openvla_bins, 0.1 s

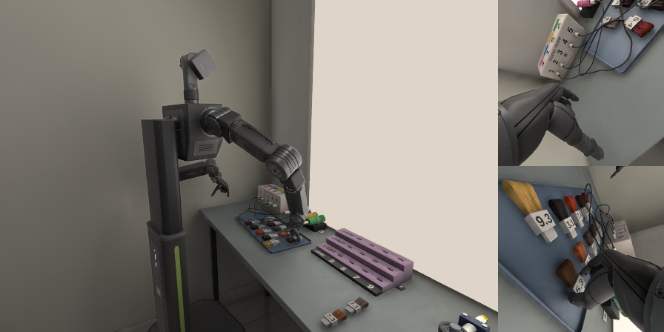R 219 334 1171, 36 88 32, -40 -17 90, 17, tips 13 18 104, 13 57 105, 5 38 53, -8 33 48, -18 34 43. L -168 174 1483, -28 89 36, -89 -10 -44, 61, tips 12 10 103, 12 -90 104, 6 -37 63, -9 -34 55, -18 -33 49. Base. Camera 574, -2 -98 -19

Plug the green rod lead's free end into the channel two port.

128 128 128 128 128 128 67 128 126 128 128 130 128 128 128 128 128 128 128 128 128 128 128 128 128 128 128 128 193 128 128 128 128 128 128 128 128 128 128 128 128 128 128 128 128 128 128
